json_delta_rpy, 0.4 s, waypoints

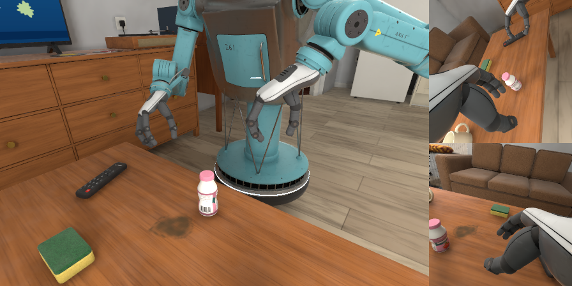R 574 -3 575, 8 54 -84, 99 -10 3, 53, tips 16 16 124, 21 83 126, 4 86 125. L 513 290 642, -5 3 -100, -71 70 6, 49, tips 15 -15 124, 24 -79 125, 6 -79 125. Camera 941 481 837, -69 -58 -43, -63 78 -3

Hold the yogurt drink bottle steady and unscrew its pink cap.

{"right": {"position": {"x": 9.9, "y": 60.8, "z": -24.5}, "rotation": {"roll": 19.4, "pitch": -1.5, "yaw": -3.2}, "grip": 0.69, "thumb": {"thumb_x": -0.5, "thumb_y": -10.0, "thumb_z": 0.0}, "index": {"index_x": 0.0, "index_y": 4.2, "index_z": 0.0}, "middle": {"middle_x": 0.0, "middle_y": 1.9, "middle_z": 0.3}}, "left": {"position": {"x": 54.3, "y": -59.4, "z": -19.4}, "rotation": {"roll": -1.2, "pitch": -1.4, "yaw": -25.6}, "grip": 0.54, "thumb": {"thumb_x": -0.2, "thumb_y": 1.2, "thumb_z": -0.3}, "index": {"index_x": 0.0, "index_y": -1.6, "index_z": -0.3}, "middle": {"middle_x": -0.1, "middle_y": -1.3, "middle_z": 0.3}}}
